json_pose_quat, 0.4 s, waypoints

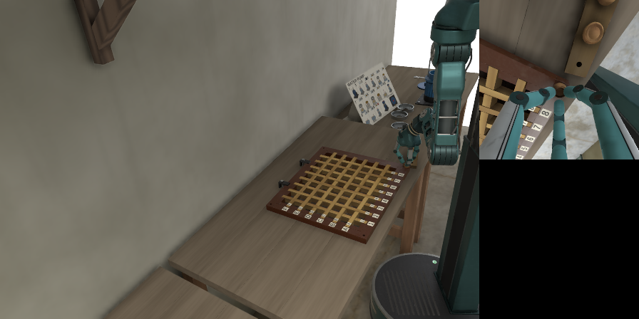R 123 -182 56, 0 0 -100, -84 53 0, 17, tips 0 -16 152, 15 9 152, -14 8 152. Base. Camera 584 1371 1072, 16 -84 -52, -99 -11 -12
{"arm": {"position": [0.123, -0.182, 0.056], "rotation": [0.002, -0.482, 0.876, 0.000], "gripper": 0.017, "thumb": [0.000, -0.016, 0.152], "index": [0.015, 0.009, 0.152], "middle": [-0.014, 0.008, 0.152]}, "base": [0.000, 0.000, 0.000]}

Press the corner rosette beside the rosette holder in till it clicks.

{"arm": {"position": [0.123, -0.183, 0.041], "gripper": 0.000, "thumb": [0.000, -0.012, 0.151], "index": [0.010, 0.006, 0.151], "middle": [-0.008, 0.005, 0.150]}}
